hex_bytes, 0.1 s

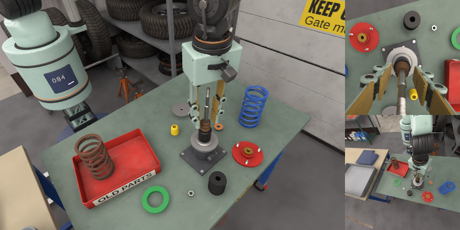R 75 462 439, 0 100 0, -95 0 -31, 49. Camera 665, -4 71 70, 100 6 0

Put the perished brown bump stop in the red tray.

804800837800800800B89
